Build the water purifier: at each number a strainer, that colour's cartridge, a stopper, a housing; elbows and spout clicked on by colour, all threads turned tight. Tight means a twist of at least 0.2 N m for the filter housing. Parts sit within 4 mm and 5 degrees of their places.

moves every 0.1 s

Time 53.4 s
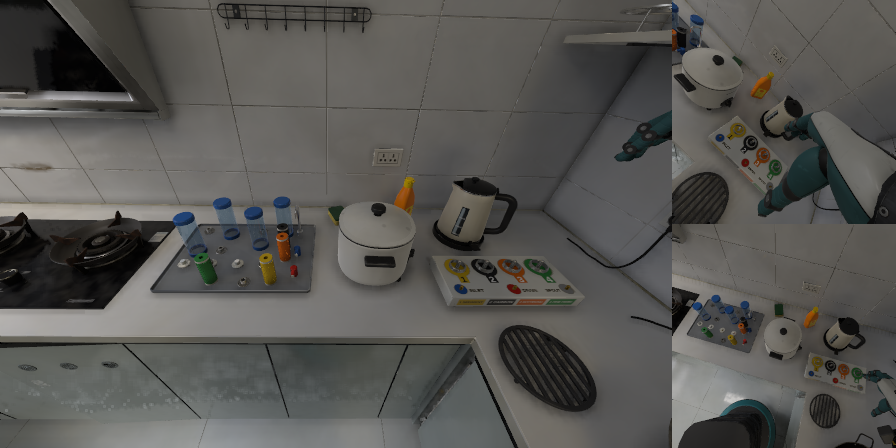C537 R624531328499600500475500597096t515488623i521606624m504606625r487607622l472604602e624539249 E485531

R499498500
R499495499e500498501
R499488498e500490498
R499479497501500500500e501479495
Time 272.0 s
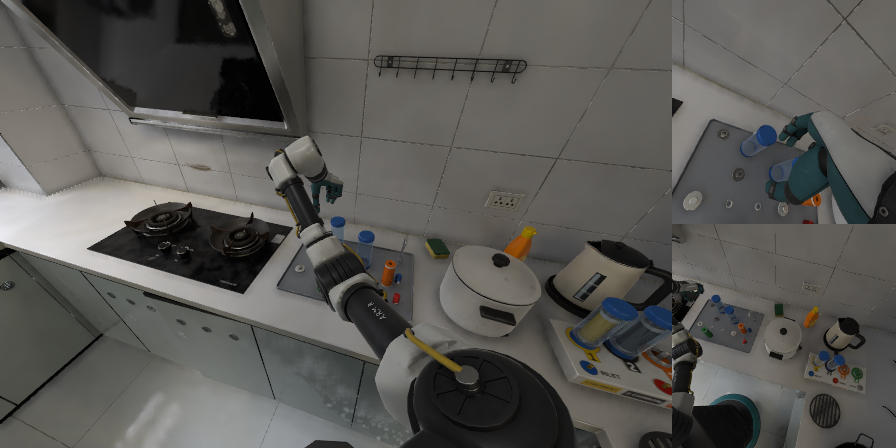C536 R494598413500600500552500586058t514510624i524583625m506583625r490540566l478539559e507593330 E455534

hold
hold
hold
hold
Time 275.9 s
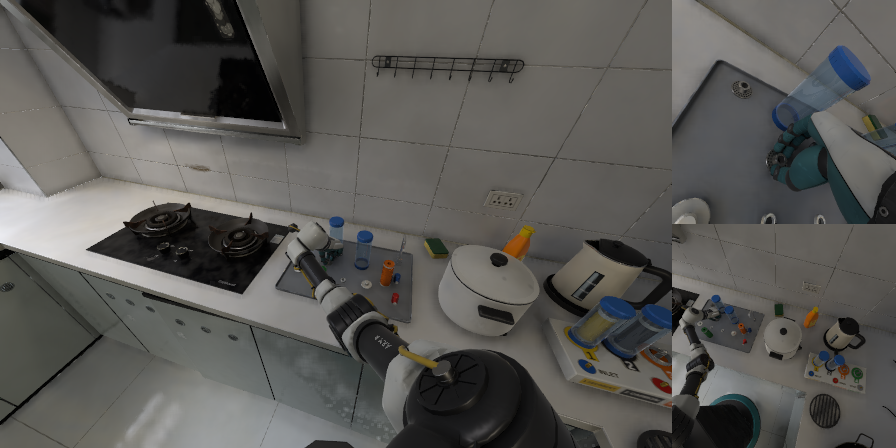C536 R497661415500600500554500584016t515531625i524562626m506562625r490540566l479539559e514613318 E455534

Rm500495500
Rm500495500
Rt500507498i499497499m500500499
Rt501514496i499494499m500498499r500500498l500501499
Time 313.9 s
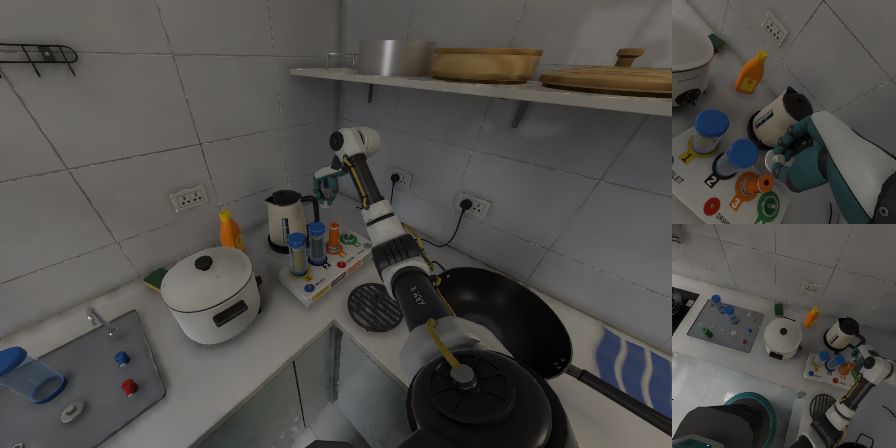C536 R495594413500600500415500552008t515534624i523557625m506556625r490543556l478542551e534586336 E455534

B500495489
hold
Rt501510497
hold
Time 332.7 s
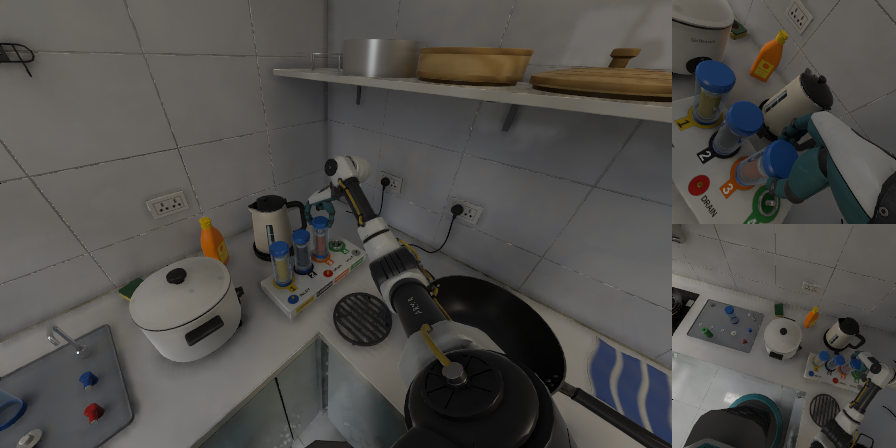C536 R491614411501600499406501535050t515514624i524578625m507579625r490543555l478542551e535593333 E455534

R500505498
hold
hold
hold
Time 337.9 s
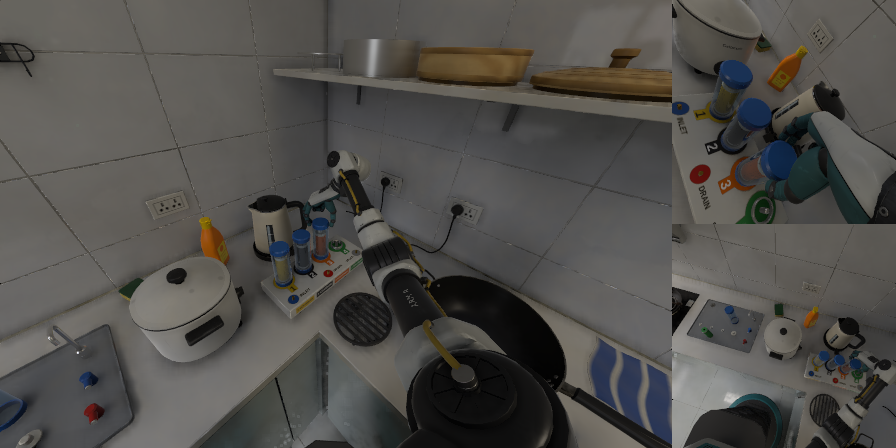C536 R491614411500600499401500514058t515511625i523583626m506583626r490540566l479539559e531587336 E455534

hold
R500498499500499500500t500505500i500495500m500495500
R500498499500492500500
R500498498500486500500m500495500
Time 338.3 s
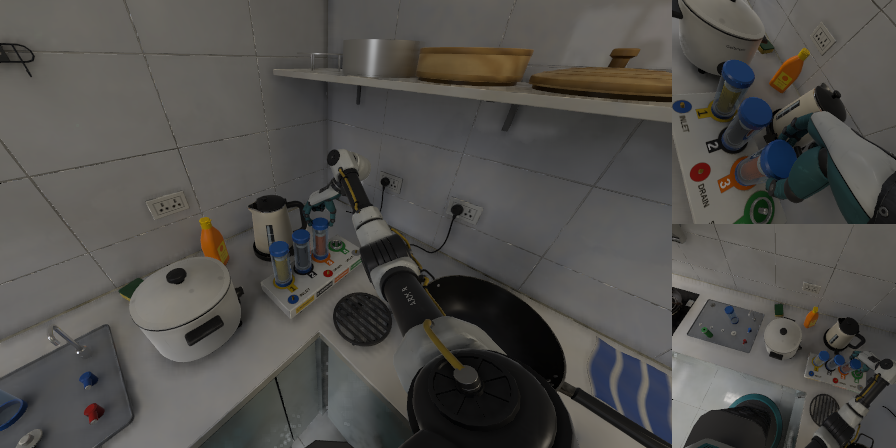C536 R491614411500600499400500508053t515513625i523581626m506580626r490540566l479539559e529586337 E455534

R500498498501482500500i500498500m500498500
R501498498501482500500t500511499i500495500m500495499r500501498l500501498
R501498497500484500500t501519497i500491499m500492498r500500497l500500497
R501498497500489500500t501521496i499490498m500491497l501500497
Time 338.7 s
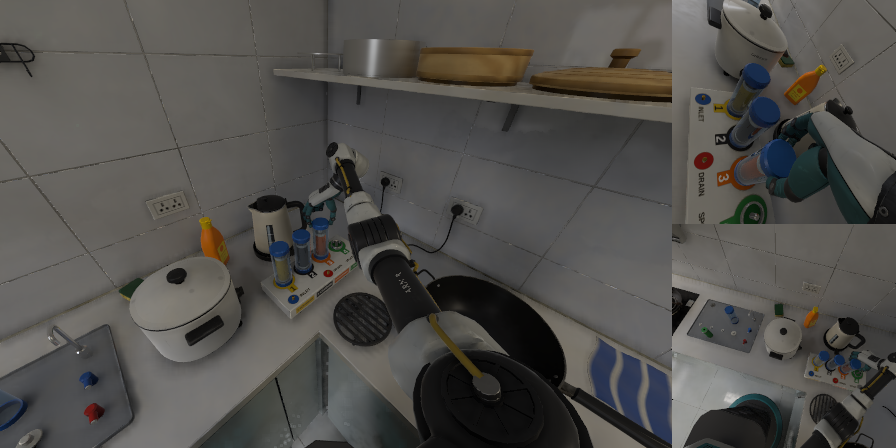C536 R491614412500600499401500488051t516515625i524581626m506580626r490540564l479539558e522575340 E455534

R500498496500494499500t500521496i499487498m500489497r500500497l501500498
Rr500500497l501501498
R501498497501503500500l500500498
R501498497501509500500r500500497l500500498
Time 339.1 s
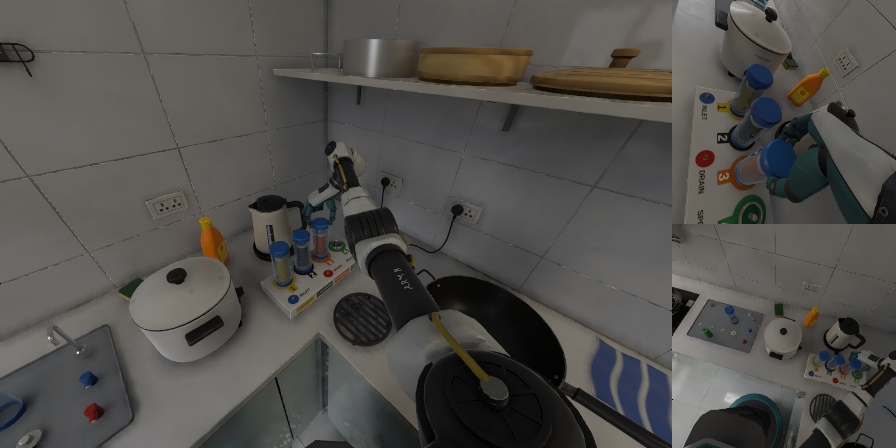C536 R491614412500600499401500485050t515515624i524580625m506579625r491540561l479540555e520571340 E455534

R501498497500514500500
R501498497500517500500r500501497l500501498
R501498497500523500500
R501498497500531499500
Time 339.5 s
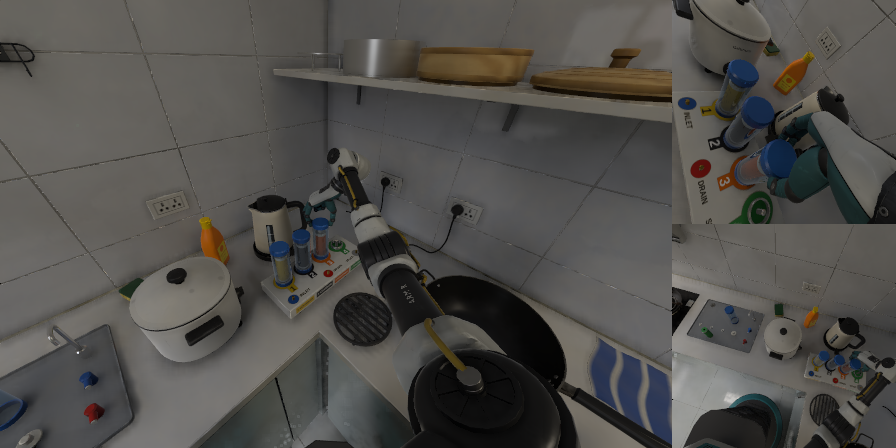C536 R491615411501600499401501511050t514515624i524580625m506580625r491541558l479540553e528584337 E455534

R500498497500538500500t503520497r499501499l500501498
R500498497501545500500
R500498497501550500500
R500498497500553500500r500501499
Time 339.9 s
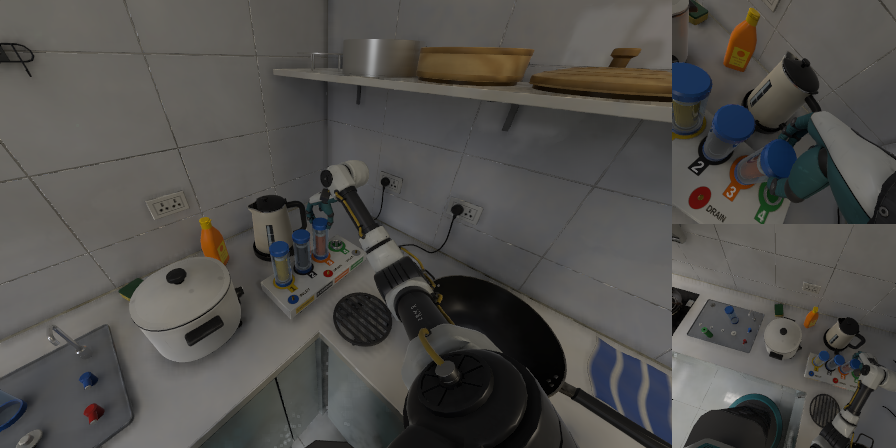C536 R491615411500600499424501565050t514515624i524580625m506580625r490542557l478541551e538597331 E455534

R500498498500555500500
R500498498500557500500
R500498498501557499500
R500498498500558499500
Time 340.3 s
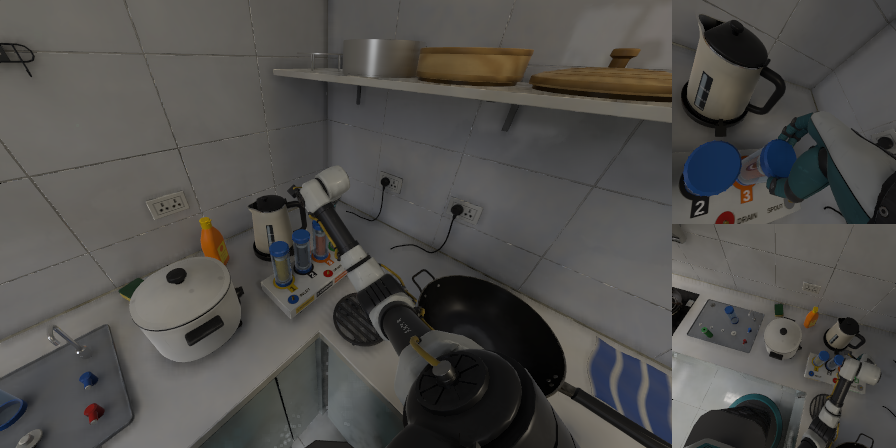C536 R491615411499600499487501599050t515515624i524580625m506579625r490542556l478541551e529606326 E455534

R500498498500558499500
R500498498500557499500
R500498498500557498500
R500498499500554498500
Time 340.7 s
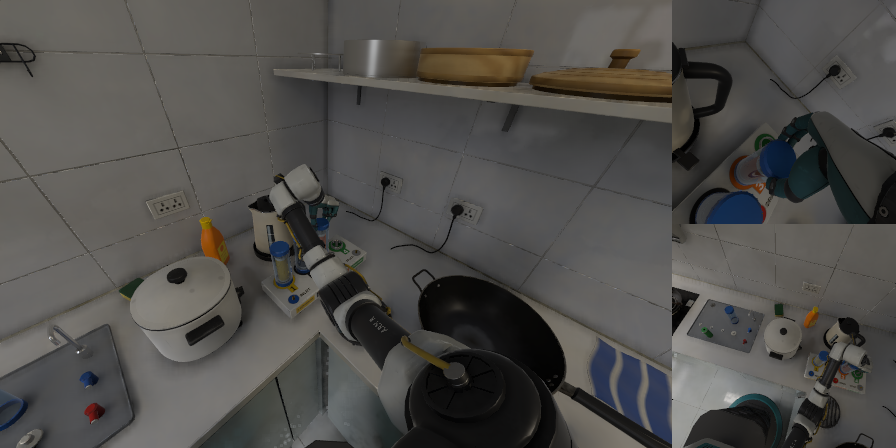C536 R491615411500600499558501581050t515514625i524579625m506579625r490542556l478541551e509603325 E455534

R500498499500551499500
R500498498500545499500
R501497498500537499500
R501497498501527499500
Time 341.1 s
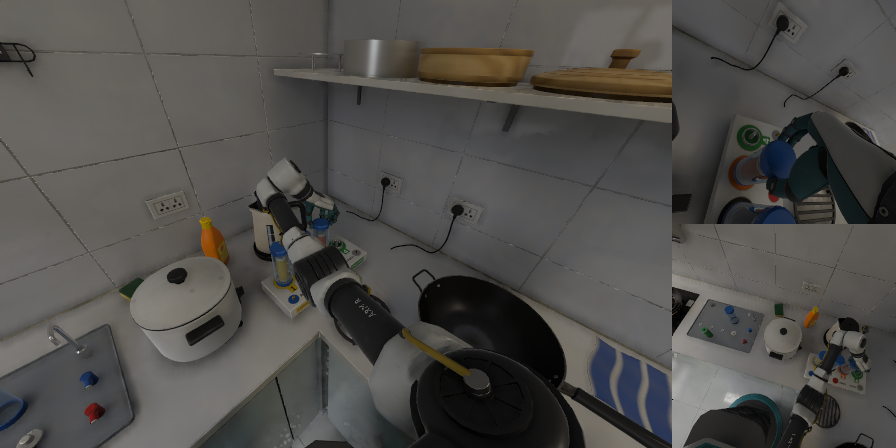C536 R491615411500600499592500538050t515514625i524579625m506578625r490542556l478541551e497588328 E455534

R501497498501515500500
hold
hold
Rt502519497i499491499m500492499
R501498499500499499500t501508500i499496500m500497500
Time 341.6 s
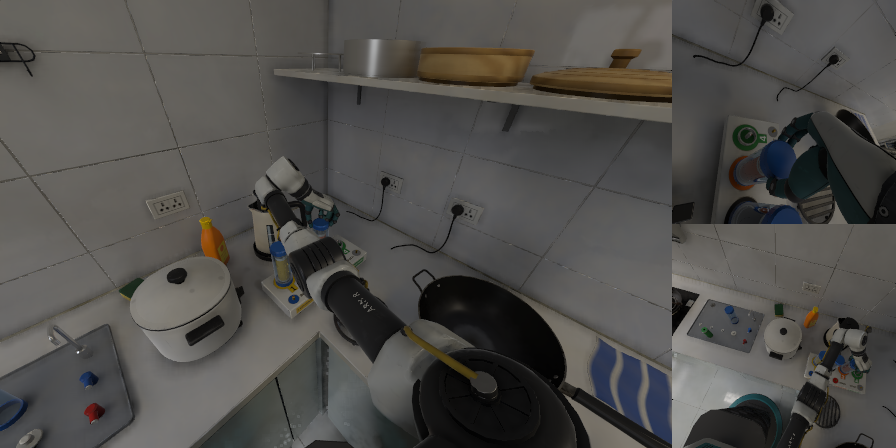C536 R491615411500600499595500530050t515514625i524579625m506578625r490542556l478541551e495583329 E455534

R501498499500498499500t500499500i500501500m500501500
R500498498500495500500t500497500i500503500m500503500
R500498498500486500500t500497500i500504500m500504500
R500498498500475500500
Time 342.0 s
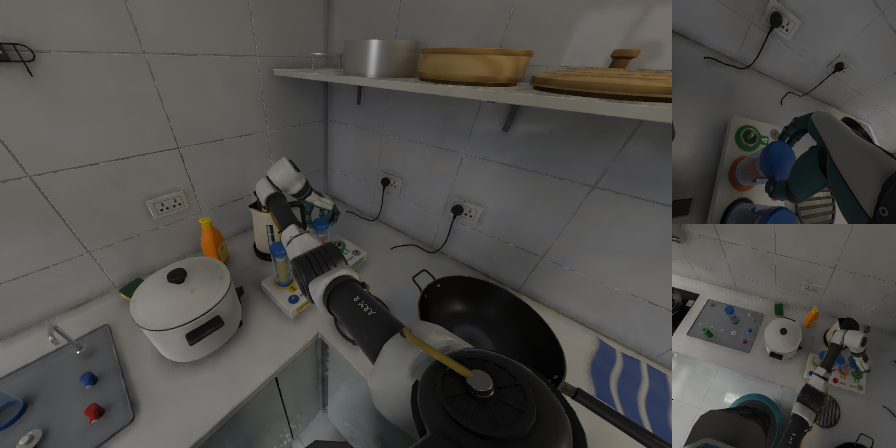C536 R491615411500600499591500541057t515510625i524582625m506582625r490542556l478541551e496586328 E455534

R500498498500463500500
R500498498500454500500r500500503l500500502
R500498498500448500500t500501500r500499504l500499503
R501498498500446500500r500497505l501498506
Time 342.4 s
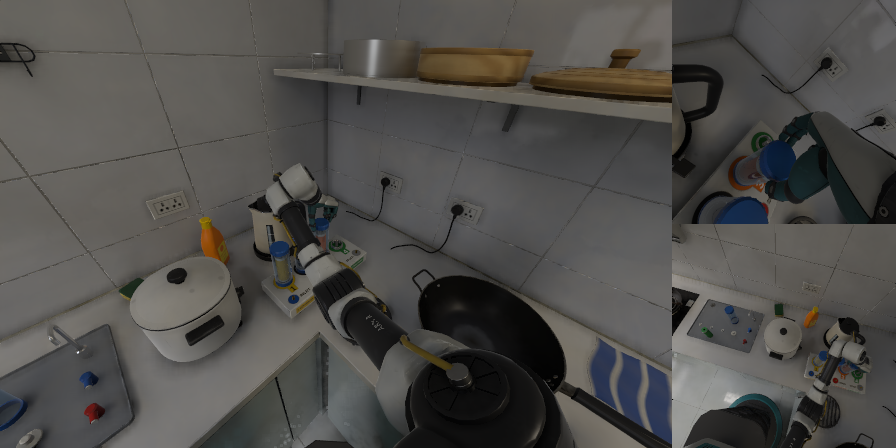C536 R491615411501600499551500586058t515510625i524583626m506582626r490542559l478541553e506601325 E455534

R500498498500445501500r500499505l500499504
R500498498500445501500r500499504
R499497498500445501500r500501503l500500502
R499497498500445500500r500500502
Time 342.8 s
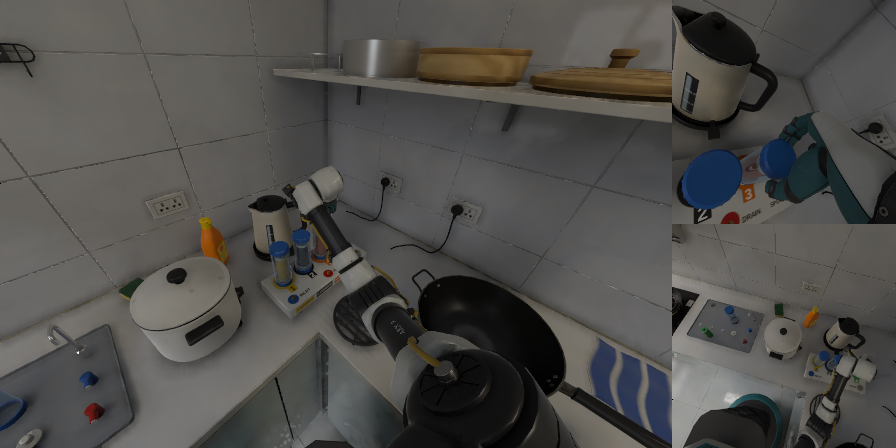C536 R491615411501600499481501598057t515510625i524583626m506583626r490540564l478540557e525606325 E455534

R499498498499445500500r500500502
R500498499499445501500l500500502
R500498499499446501500
R501497499499448502500
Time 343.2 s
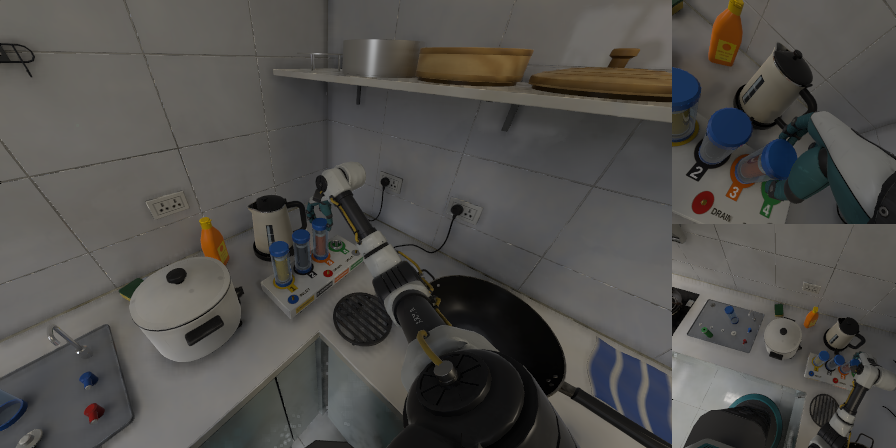C536 R491615411502600499421502561058t515510625i524583626m506583626r490540566l478539559e537599330 E455534

R500497499499451502500
R501497499500456501500
R499497498500469501500
R500498498500485500500
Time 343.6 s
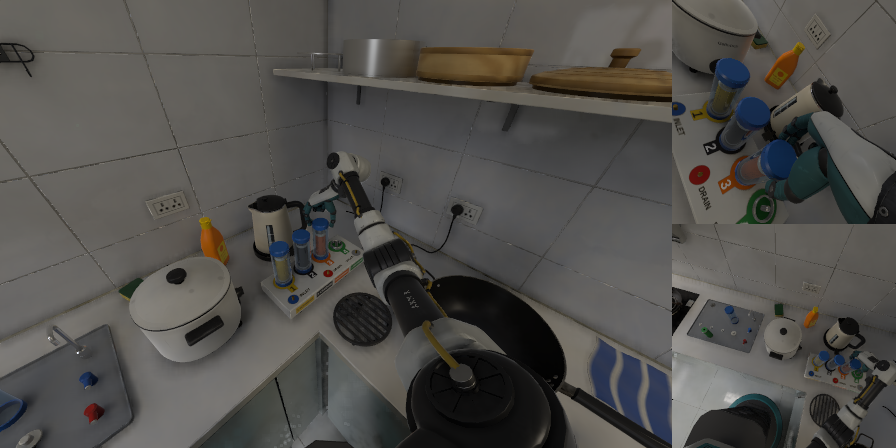C536 R491615411500600499401500516058t515510625i524583626m506583626r490540566l478540559e531588335 E455534

R500498498500496500500
hold
hold
hold
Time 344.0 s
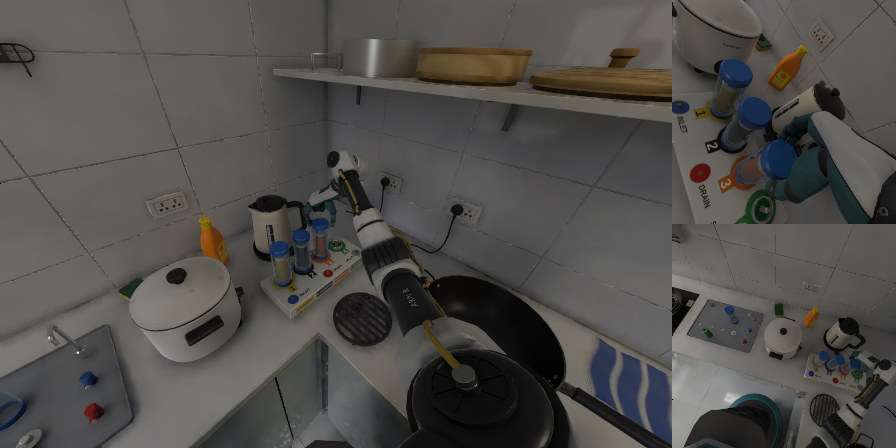C536 R491615411500600499401500514058t515510625i524583626m506583626r490540566l478540559e530587336 E455534

R500498498500493500500t500503500i500497500m500496500
R500498498500486500500t500504500i500495500m500495500
R500498498500482500500m500495500
R501498498500482500500t500504500i500500499m500500499
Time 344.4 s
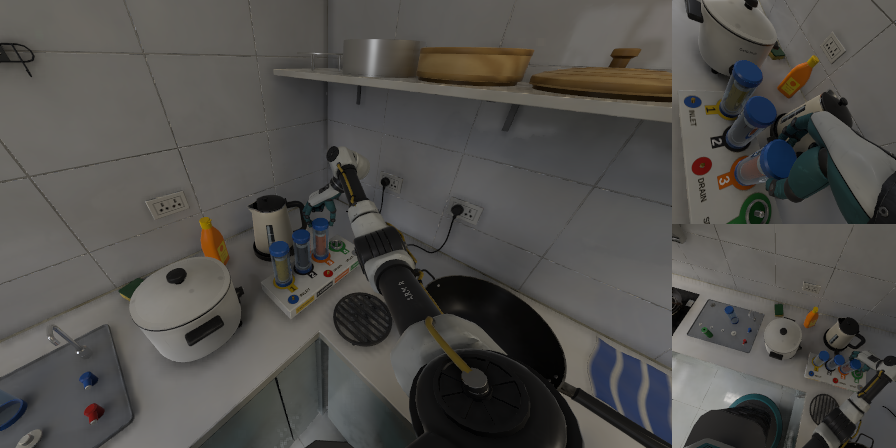C536 R491615411500600499400500497053t515513625i524581626m506580626r490540566l478540559e526582338 E455534

R501498497500483500500t500505499i500497500m500497499
R501498496500488500500t501513498i499494499m500494498r500500498l501500498
R500497495501494500500t501519497i499488499m500489498r500500497
Rl501501497
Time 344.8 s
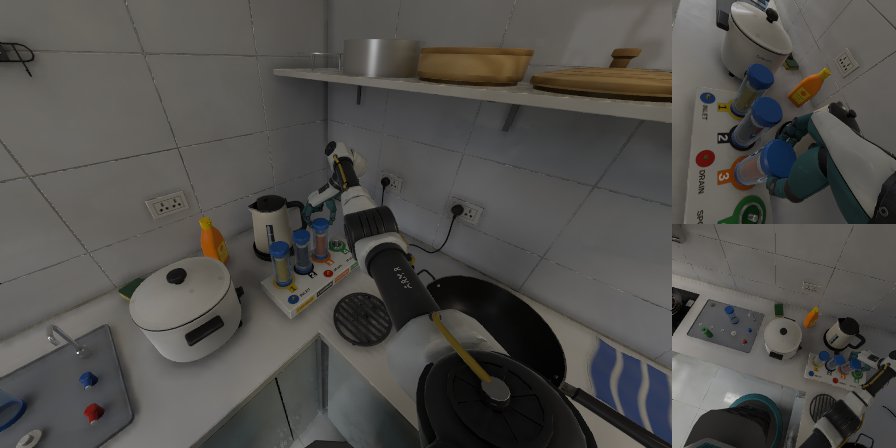C536 R491615411500600499401500483050t515515624i523580625m506579625r490540564l479540558e520570340 E455534

R501498497501503500500t501520497i499488499m500489498r500500497
R501498497500510500500m500489498r500500497l500500498
R501498496500515500500l500500498
R501498496500518500500r500500497l500500498
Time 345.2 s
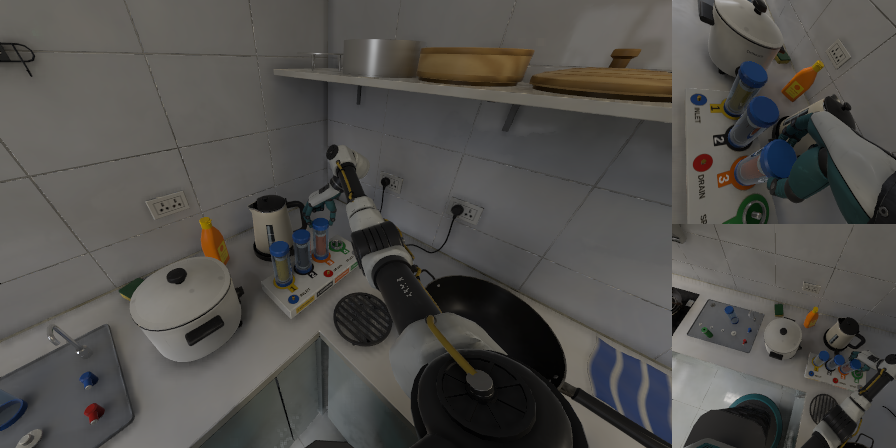C536 R491615411500600500400500493050t514515624i524580625m506579625r490540561l479540555e524579339 E455534

R501498497500525500500
R501498497500533499500r500501497l500501498
R500498496500540499500
R500498496500545500500
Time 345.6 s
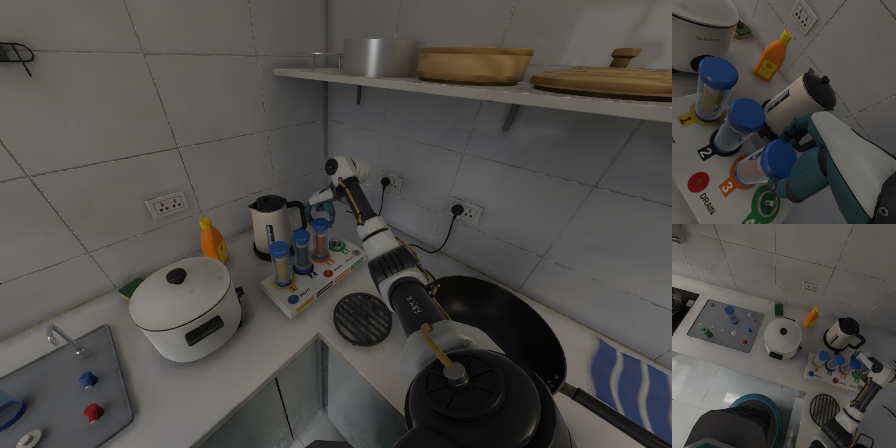C536 R491615411501600499408501539050t513515624i523580625m506579625r490541558l478541553e535592334 E455534

R500498497500551500500t504520496r499501498l500501498
R500498497501554500500
R500498497501556500500
R500498497500557500500r500502499
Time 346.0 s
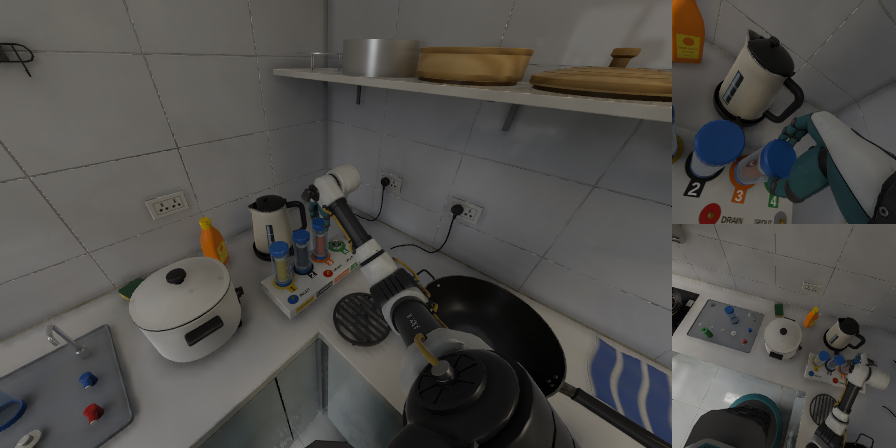C536 R491615411500600500454500589049t514515624i524580626m506579625r490542556l478542551e536603327 E455534

R500498498500558500500
R499498498500558499500
R500498498500558499500
R500498498500558499500
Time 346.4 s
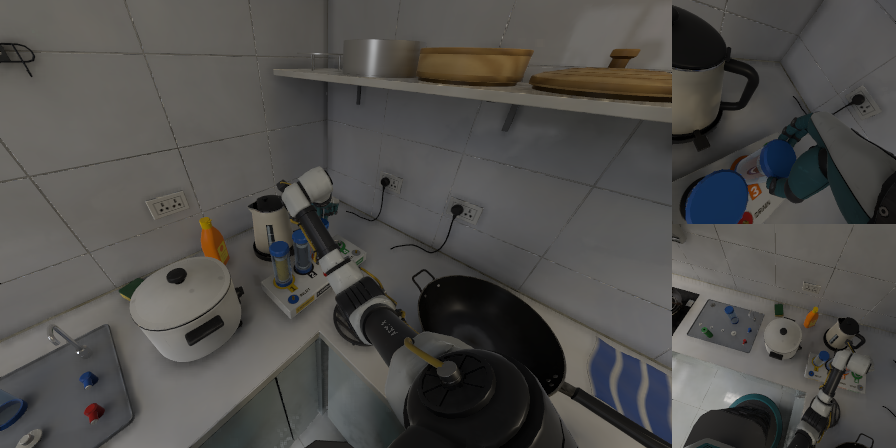C536 R491615411499600500527501596050t515515624i524580626m506579625r490543556l478542551e518606324 E455534

R500498498500557499500
R500497498500554499500
R500497498500551499500
R500497499500544499500
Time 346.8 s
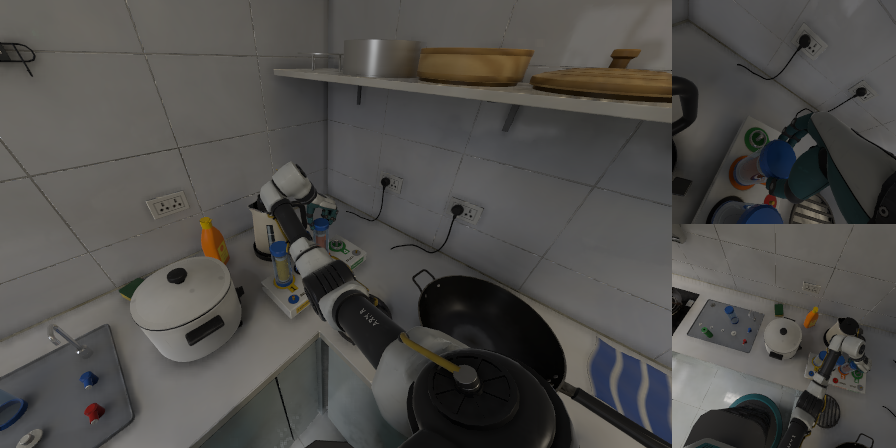C536 R491615411500600500583500555050t515514624i524579625m506578625r490543556l478542551e501596326 E455534

R500497499500536499500
R500497498500524500500
R501497498500512500500
hold
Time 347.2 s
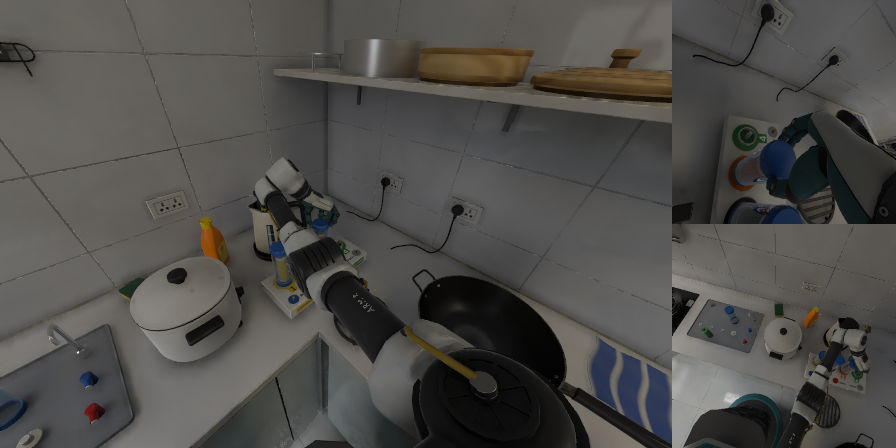C536 R491615411501600499595500530050t515514624i523579626m506578625r490543556l478542551e495583329 E455534

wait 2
Rt501511499i500495499m500495499
Rt499500500i500499500m500499500
R500497498500498500500t500498500i500502500m500502500
R500497498500495500500t500496500i500504500m500504500
R500498498500486500500i500504500m500504500
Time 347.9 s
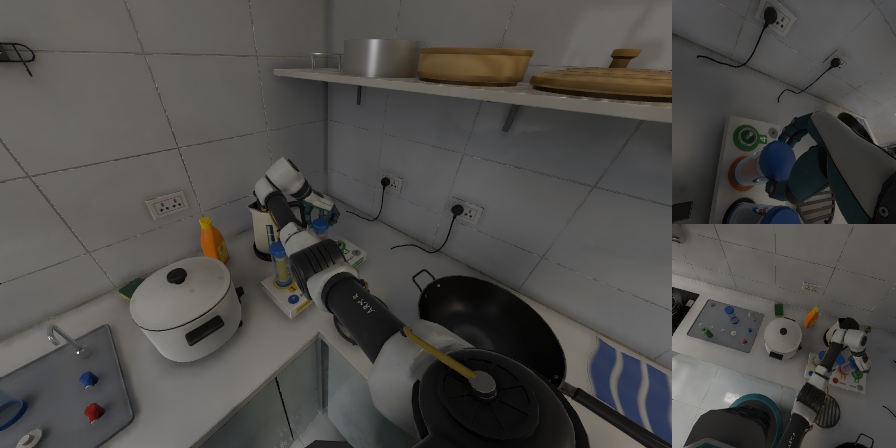C536 R491615411501600499594500534056t514510624i524582625m506581626r490543556l478542551e495584329 E455534

R500499498500475500500
R500499498500463501500t501500500i500501500m500502500r500498504l501498502
R501498498500454501500l500499503
R501498498500448500500t500501500r500498507l501498506
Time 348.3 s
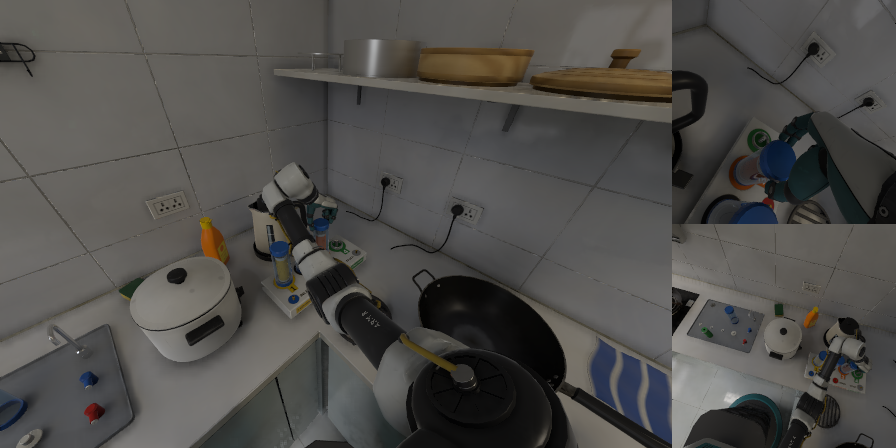C536 R492615411500600499566501575059t515509624i524583625m506583626r490541559l478541553e503598325 E455534

R500498498500446500500t500501500l500499504
R499498498500445500500
R499497498500445501500r500500502l500500502
R500497498500445501500r500500502
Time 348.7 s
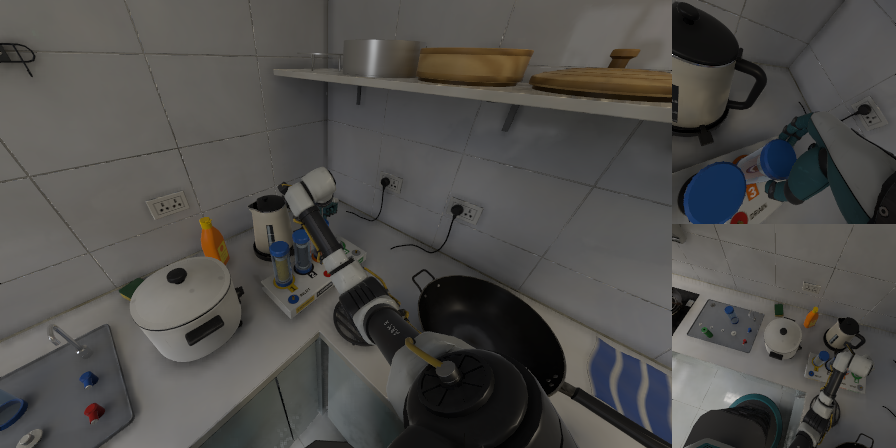C536 R491615411501600499499501600058t515510624i524583625m506583626r490541563l478540557e520606324 E455534

R500497498500445501500r500500502
R500498498500445500500r500500502l500500501
R500498499499445501500
R500498499499446501500i500499500
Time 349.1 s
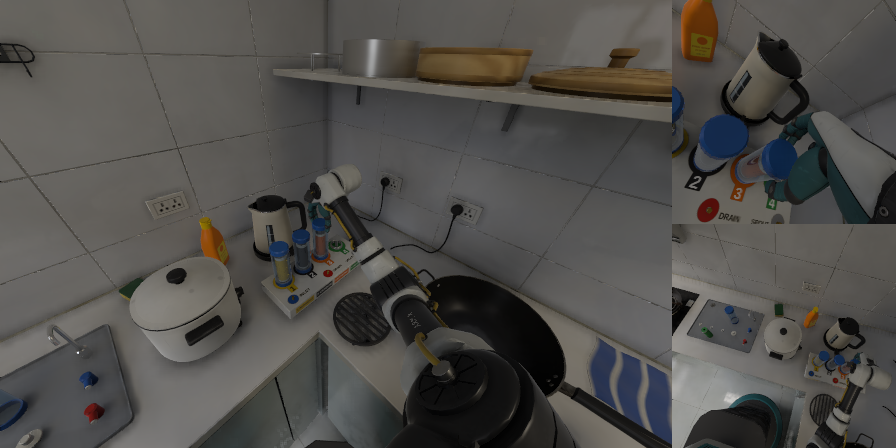C536 R491615411502600499433502574059t515510624i524584625m506583626r490541566l478540559e536602328 E455534

R500497499499448502500l501499501
R500497499499451501500
R500497499500455501500
R499498498500469501500
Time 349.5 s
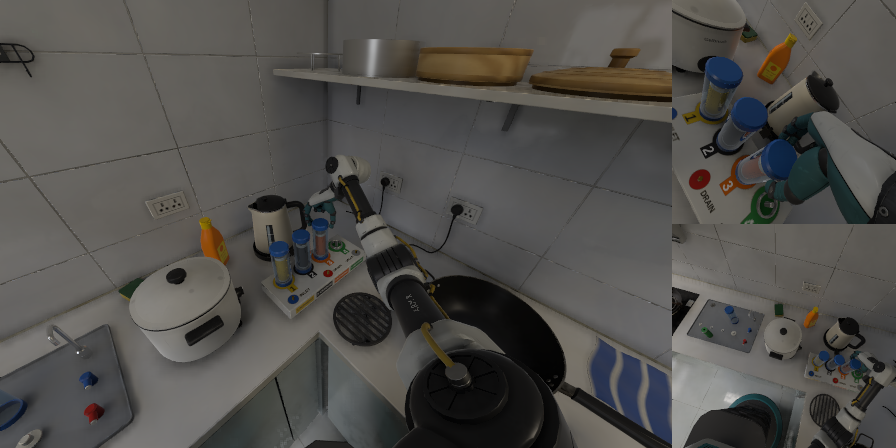C536 R491615411501600499402501521058t515510624i524583625m506583626r490541566l479539560e533591334 E455534

R500498498500485501500
hold
hold
hold
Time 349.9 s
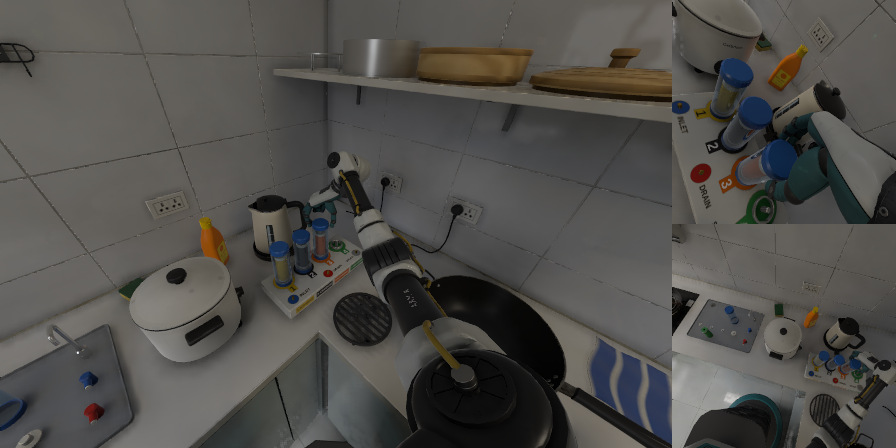C536 R491615411500600499401500514058t515510624i524583625m506583626r490541566l479539560e531588336 E455534

hold
R500498498501493500500t500504500i500497500m500496500
R500498498501486500500t500505500i500495500m500495500
R500497498500481500500t500505500i500499500m500495500
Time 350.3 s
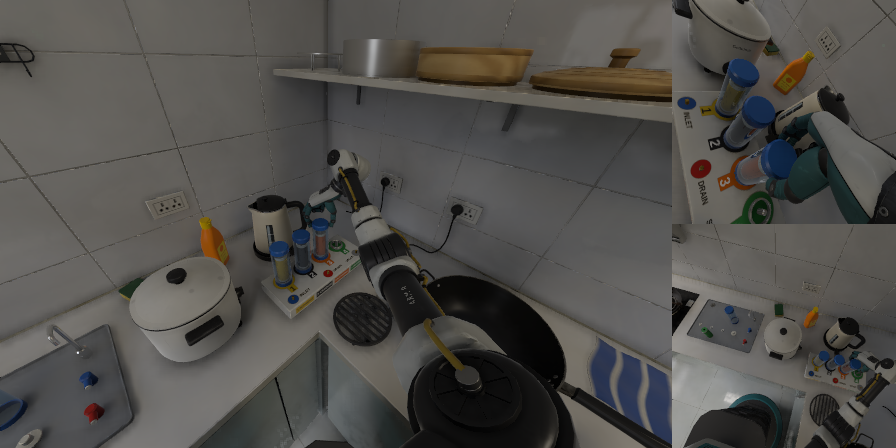C536 R491615411500600500400500503053t515513624i524581626m506581626r490541566l479539560e529585337 E455534

R500498499500481500500t500504500i500501500m501500500
R500498497500483500500t500505500i500497500m500497499
R500498496500489500500t500513498i499492499m500493498r500500497l500500498
R500497496500494500500t500520497i499488499m500489498l501500497
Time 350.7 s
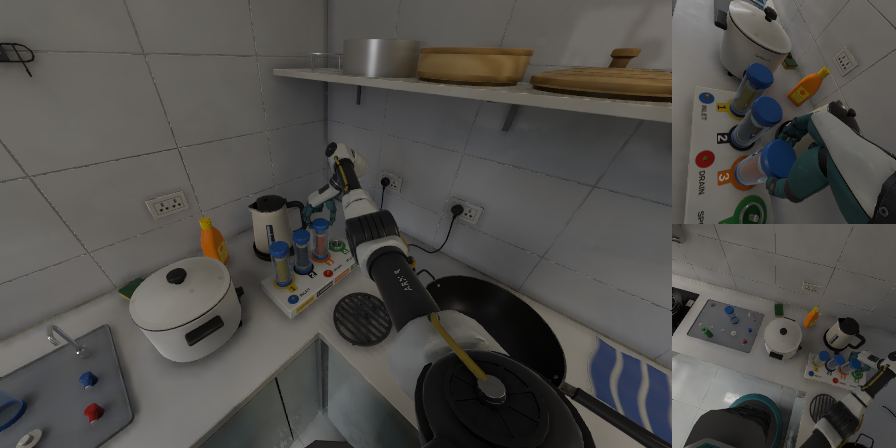C536 R491615411500600499401500484051t515515624i524581625m506580625r490541565l479539559e521572340 E455534

Rm500490498
R501497497501503499500t501521497i499489499m500489498r500500497l501501497
R501498497501510499500r500500497
R501498496501515500500l500500498
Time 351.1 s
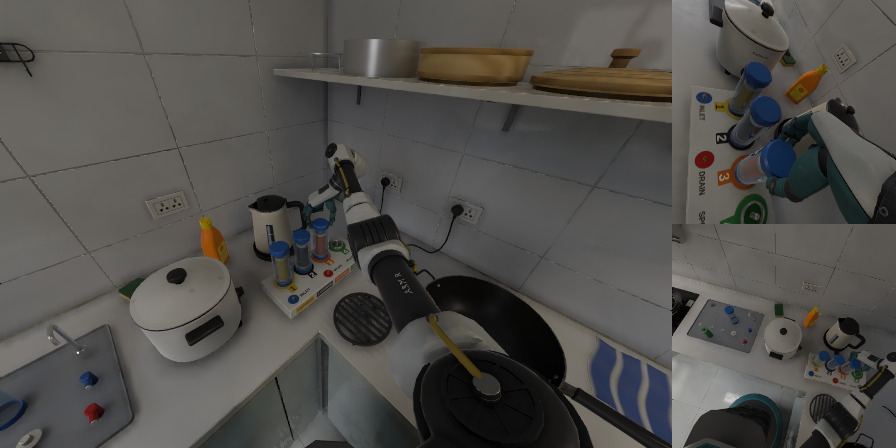C536 R491615411501600500400501490050t515515625i524580625m506579625r490541561l479540555e522575339 E455534

R501498496500517500500r500500497l500500498
R500498497500524500500
R500498497500532500500t502520496r500501497l500501498
R500498497500538500500
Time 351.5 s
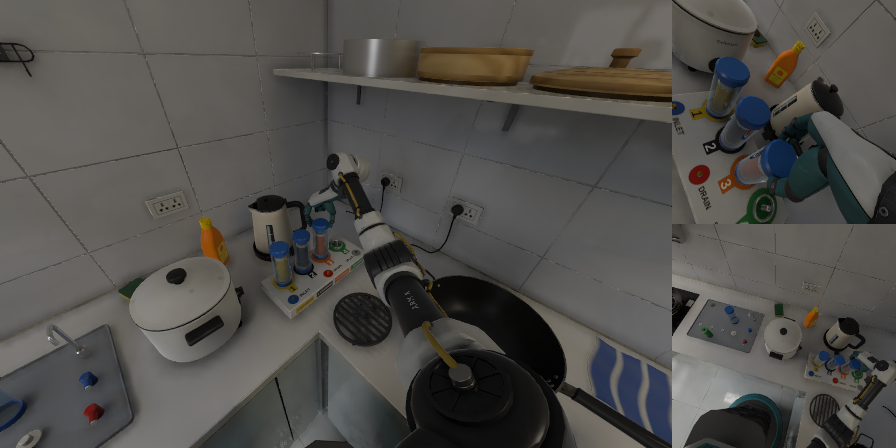C536 R491615411501600500403501524050t514515624i524580625m506579625r490541558l479540553e532589335 E455534

R500498497500544500500
R500498497500550500500t503520496r499501498l500501499
R499498497500554500500
R499498498500556500500
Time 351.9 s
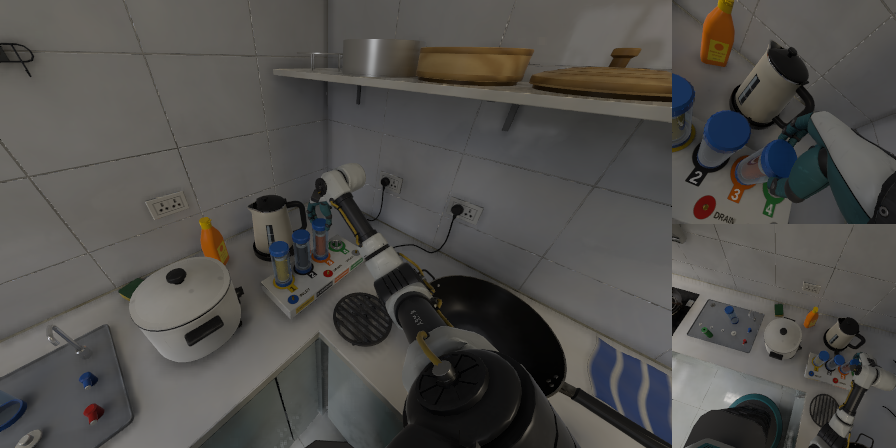C536 R491615411500600499438501578050t514515624i524580625m506580626r490542556l478541552e538600329 E455534

R500498498500557499500
R500498498500557499500
R500498498500557499500
R500498498500558499500
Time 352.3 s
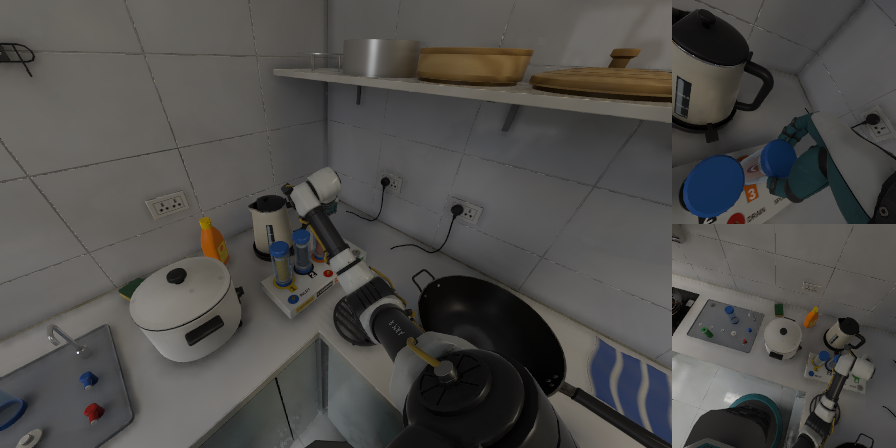C536 R491615411499600499508501600050t515515624i524580626m506579626r490542556l478541552e524607325 E455534

R500498498500558498500
R500498499500557498500
R500498499499555499500
R500497498500551499500
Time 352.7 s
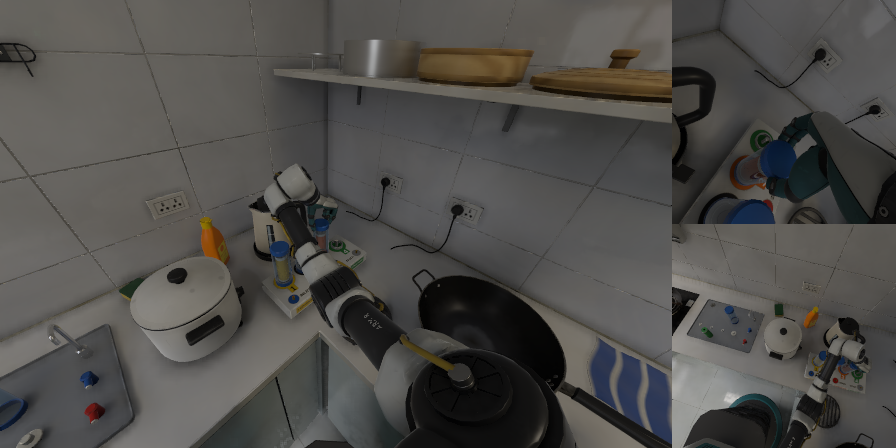C536 R491616411500600499573501569050t515515624i524580625m506579625r490542556l478541552e505599325 E455534

R500497498500544499500
R500497498500536499500
R501497498500526500500
R501497498500514500500
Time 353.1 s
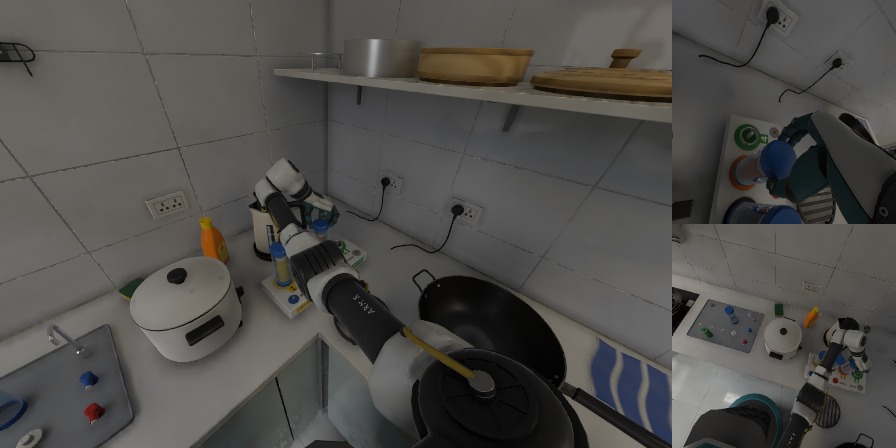C536 R491615411500600499595500532050t515514624i524579625m506579625r490542556l478541552e495584328 E455534

hold
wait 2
Rt501512499i499494500m500495499r500501500
R501497498501499500500t500501500i500499500m500499500r500500499
R501497498501498500500t500498500i500502500m500502500r500499500
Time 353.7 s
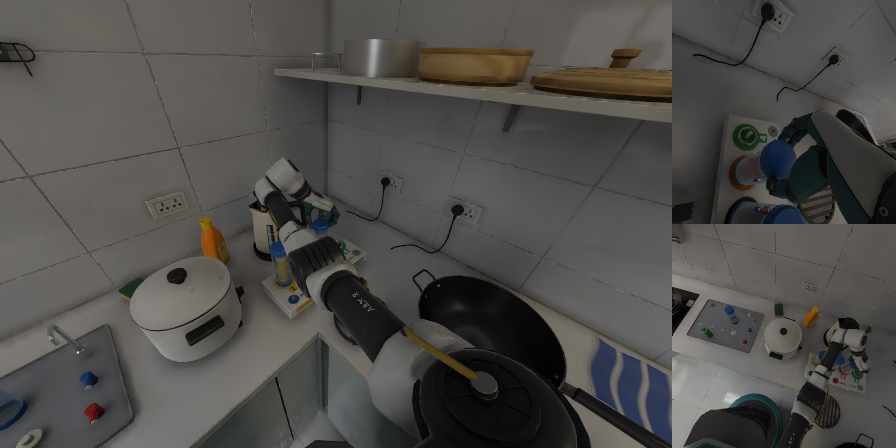C536 R491615411500600499595500530051t515513624i524580626m506579626r490542556l478541552e495583329 E455534

R500498498500495500500t500496500i500504500m500504500r500499500
R500498498500486500500
R500498498500475500500i500502500r500501500
R500499498500462500500r500499502l500499502
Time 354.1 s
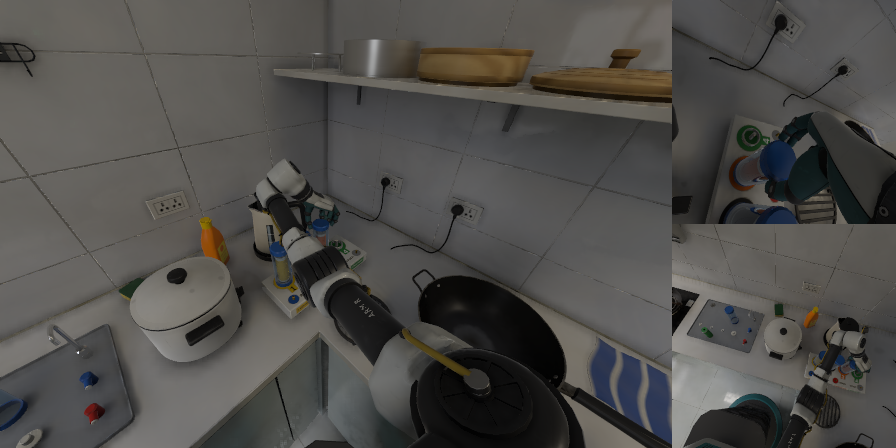C536 R491615411500600499589500546058t515510624i524583626m506582626r490541556l478541552e497590327 E455534

R500498498500453500500t500501500r500499505l500499504
R500498498500448500500t500501500m501500500l500499503
R501497498500446500500l501498503
R500498498500445500500r500500502l501499504
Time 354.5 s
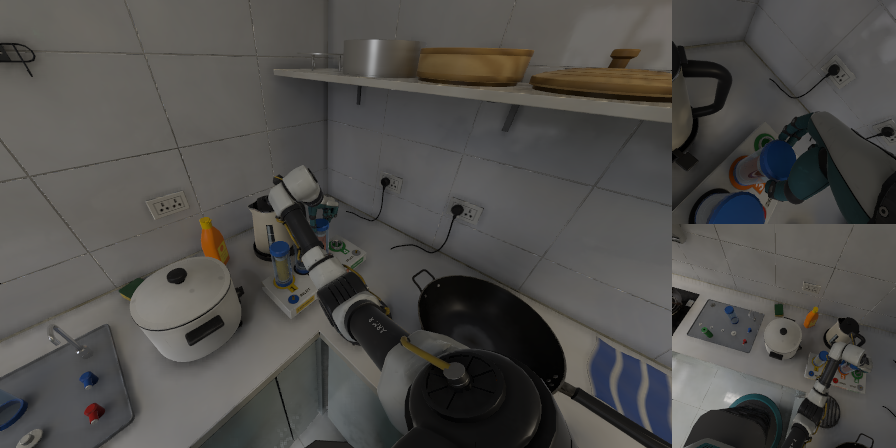C536 R491615411501600499543500590058t515510624i524583626m506583626r490540561l478540555e511604324 E455534

R500498498500445500500r500500502
R499498498500445501500r500500502
R499497498499445501500r500500502l500500502
R500498498499445501500r500500502
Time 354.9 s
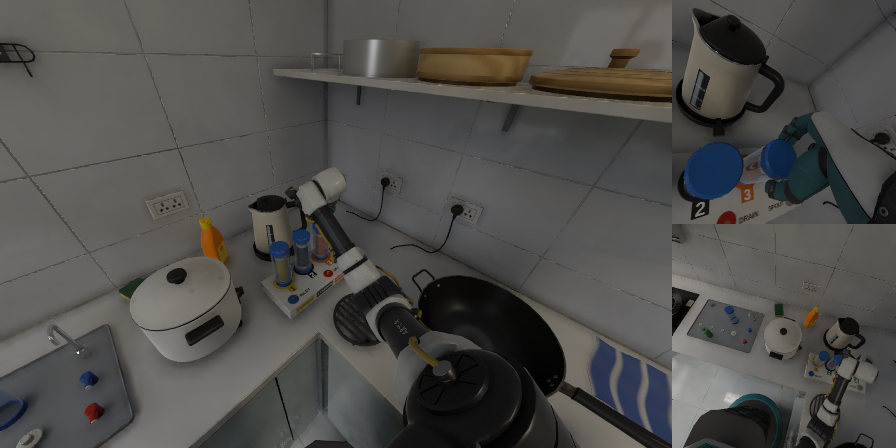C536 R491616411501600500472501596058t515510624i524583626m507583626r490540564l479539559e530606326 E455534

R500498499499445501500r500500502
R500498499499446501500r500500502
R500497499499447501500
R500497499500451501500
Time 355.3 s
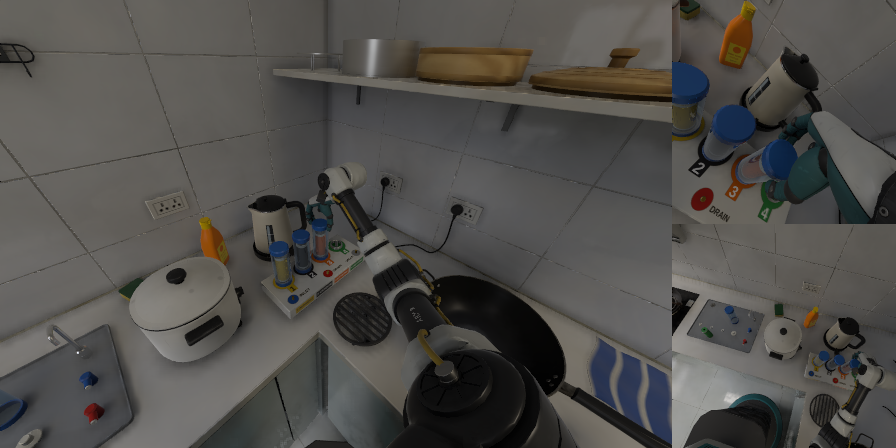C536 R491616411502600499416502555058t515510624i524583626m507583626r490540566l478539560e537597331 E455534

R501497499500455501500
R500497498500469501500
hold
hold
